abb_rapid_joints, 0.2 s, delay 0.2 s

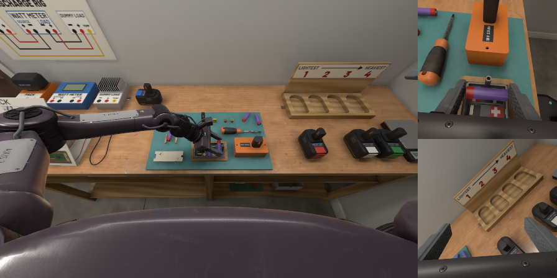R joints 149 -5 96 130 73 -8 4, 400 -517 1286, 80 -21 -56, -49 -77 -41, 110. L joints 73 36 -103 97 -30 9 -124, 453 -47 944, 0 -72 -69, -100 0 0, 64. Torso joints 832. Base. Head 0 58. Camera 124 -1 1528, 53 0 -85, 0 -100 0
T_ROB_R: MoveAbsJ [148.9,-5.5,95.9,129.9,73.3,-7.8,4.3], vmax, fine, tool0;
T_ROB_R: g_MoveTo 110.0;
T_ROB_L: MoveAbsJ [72.6,36.0,-102.7,96.7,-29.7,8.8,-123.7], vmax, fine, tool0;
T_ROB_L: g_MoveTo 64.0;
Set_torso [831.8];
Set_base [0.0,0.0,0.0];
Set_head [-0.2,58.0];

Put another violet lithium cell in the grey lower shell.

T_ROB_L: MoveAbsJ [72.0,35.6,-103.1,95.5,-29.3,9.5,-124.8], vmax, fine, tool0;
T_ROB_L: g_MoveTo 58.1;
Set_base [0.1,-0.1,0.0];
Set_head [-0.3,57.9];
